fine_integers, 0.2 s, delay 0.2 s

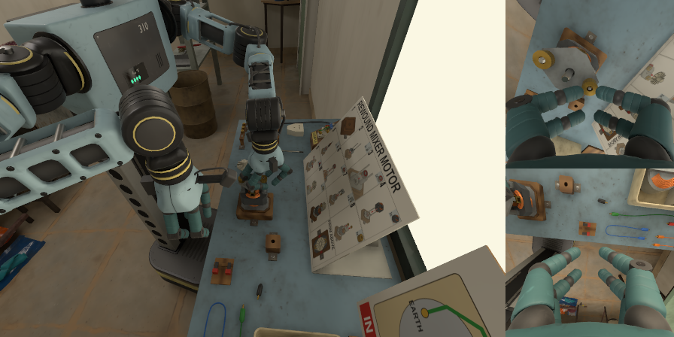R 403 -298 251, 0 0 -100, 37 -93 1, 24, tips 19 -20 131, 19 20 131, -19 21 131, -19 -20 131. L 467 -77 137, 0 0 -100, 69 72 0, 13, tips 19 14 108, 19 -15 109, -19 -13 108, -19 13 108. Base. Camera 611 -478 619, -29 65 -70, 94 34 -7
40272,-29847,25132,30818,5840,56,2441,1866,-2028,13106,1857,2034,13128,-1857,2058,13058,-1857,-2028,13068,46713,-7698,13660,-11756,-29125,-72,1299,1858,1418,10847,1857,-1501,10865,-1857,-1346,10839,-1857,1337,10830,0,0,0

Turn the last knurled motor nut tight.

40269,-29849,25126,30804,5836,53,2428,1886,-2016,13049,1857,1985,13052,-1857,2121,13057,-1857,-2056,13076,47240,-6883,13817,-3235,-31290,-119,1260,1858,1396,10850,1857,-1474,10856,-1857,-1419,10923,-1857,1410,10913,-1,4,2
